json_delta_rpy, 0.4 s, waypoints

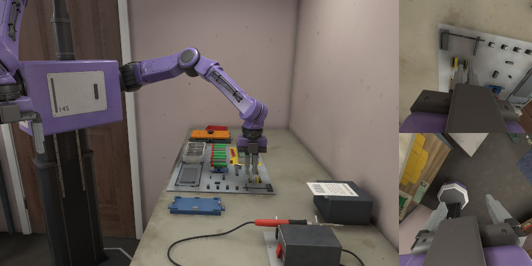R 415 -280 229, 0 0 -100, 0 -100 0, 94. L 623 359 49, 0 0 -100, -77 -64 0, 13. Base. Camera 1125 -410 439, -67 69 -27, 72 70 -1

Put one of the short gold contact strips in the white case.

{"right": {"position": {"x": 0.1, "y": 0.0, "z": -0.1}}, "left": {"position": {"x": 0.1, "y": 0.1, "z": -14.1}, "rotation": {"roll": 0.1, "pitch": -0.2, "yaw": 0.3}}}
